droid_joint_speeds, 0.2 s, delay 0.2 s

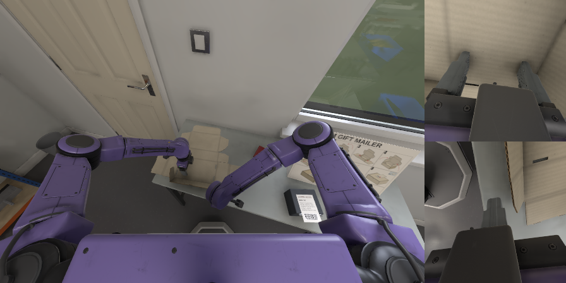R joints 86 13 52 121 -105 -80 65, 295 -28 58, 22 -2 -98, 96 -18 22, 0. L joints 80 31 60 90 -83 -65 -19, 468 145 15, 0 0 -100, -98 18 0, 76. Torso joints 842. Base. Head 0 55. Camera 118 -1 768, 57 0 -82, 0 -100 0

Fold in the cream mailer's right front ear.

[-0.02, 0.09, -0.14, -0.04, -0.33, -0.11, 0.14, 1.00, 0.00, 0.00, 0.00, 0.00, 0.00, 0.00, 0.00, 0.19, 0.000, 0.000, 0.000, 0.00, 0.00, 0.00]
